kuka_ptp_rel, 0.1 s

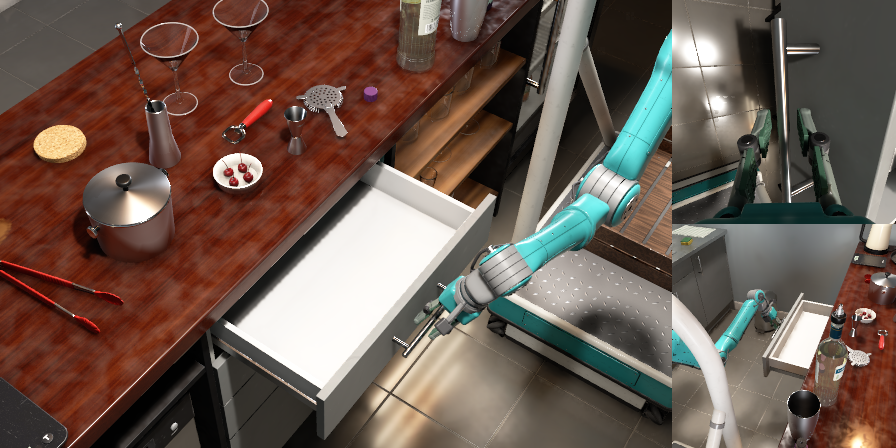R joints 7 29 82 -26 -95 -15, 978 -180 795, 18 -46 -87, 0 -88 47, 28. Camera 1880 252 2187, -54 -39 -75, -59 81 0

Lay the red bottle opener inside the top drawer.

PTP_REL {A1 -0.43, A2 0.04, A3 1.21, A4 -0.18, A5 -1.30, A6 -0.20}
